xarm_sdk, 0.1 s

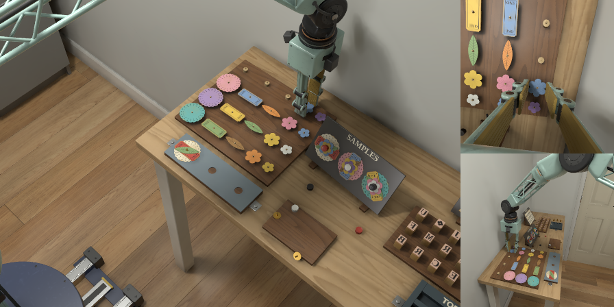R 941 -388 41, 0 0 -100, 100 -1 0, 39. Base. Camera 75 -903 1185, 43 40 -81, 67 -74 -1
arm.set_servo_cartesian([941.3, -388.4, 41.5, 180.0, 0.0, 89.5])
arm.set_gripper_position(189)
base.move(0.0, 0.0, 0.0)

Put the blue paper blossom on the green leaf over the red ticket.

arm.set_servo_cartesian([941.3, -388.4, 50.5, 179.9, 0.0, 89.4])
arm.set_gripper_position(172)
base.move(-0.1, 0.0, 0.0)
